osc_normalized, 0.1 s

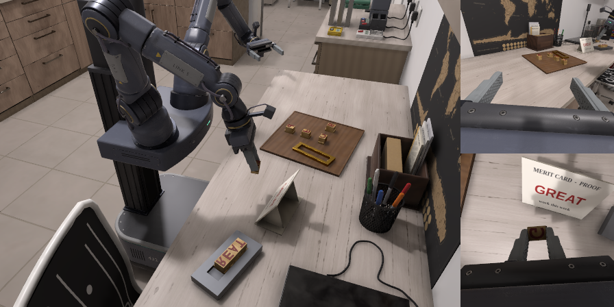R 462 -294 868, 34 4 -94, 17 -99 2, 27. L 326 446 887, 71 -70 -7, -70 -71 -5, 110. Base. Camera 643 -1007 1450, -27 75 -60, 95 32 -1

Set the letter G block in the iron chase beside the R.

[-0.001, -0.159, -0.002, 0.001, -0.011, 0.104, 1.00, 0.000, 0.000, 0.000, 0.000, 0.000, 0.000, -1.00, 0.000, 0.000, 0.000]
